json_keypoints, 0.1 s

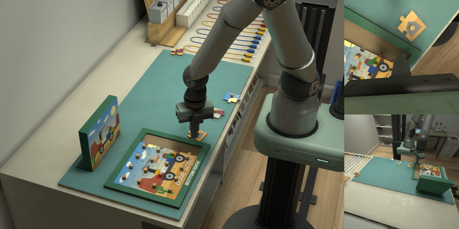R 165 -290 73, 0 0 -100, -55 84 0, 0. Camera 1342 67 1115, -74 -27 -62, -34 94 -1
{"arm": {"points": [165.3, -289.5, 193.3, 170.8, -298.2, 73.4, 159.8, -281.5, 73.3]}}

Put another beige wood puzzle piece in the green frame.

{"arm": {"points": [153.1, -291.3, 193.3, 168.0, -310.6, 73.3, 141.6, -270.5, 73.2]}}
